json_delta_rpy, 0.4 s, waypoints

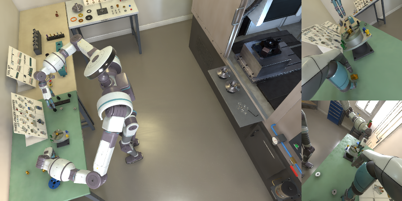R 543 -270 193, 0 0 -100, 8 100 0, 106, tips 21 -7 154, 29 117 157, 6 122 155. L 620 175 30, 1 0 -100, -17 99 -1, 15, tips 21 -33 154, 23 -83 155, 9 -54 93. Base. Camera -76 993 1805, -11 -52 -84, -96 28 -5

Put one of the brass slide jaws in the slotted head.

{"right": {"position": {"x": 0.0, "y": 0.0, "z": -0.1}, "thumb": {"thumb_x": 0.1, "thumb_y": 0.1, "thumb_z": 0.0}, "index": {"index_x": 0.3, "index_y": 4.9, "index_z": -2.3}, "middle": {"middle_x": 0.1, "middle_y": 0.2, "middle_z": 0.0}}, "left": {"position": {"x": -0.4, "y": 0.0, "z": 0.0}, "grip": 0.06, "thumb": {"thumb_x": 0.0, "thumb_y": -6.3, "thumb_z": 0.0}, "index": {"index_x": 0.0, "index_y": 5.0, "index_z": 0.0}, "middle": {"middle_x": -0.1, "middle_y": 0.0, "middle_z": 0.1}}, "base": {"forward": -0.2, "left": 0.5, "turn_left": 0.0}}
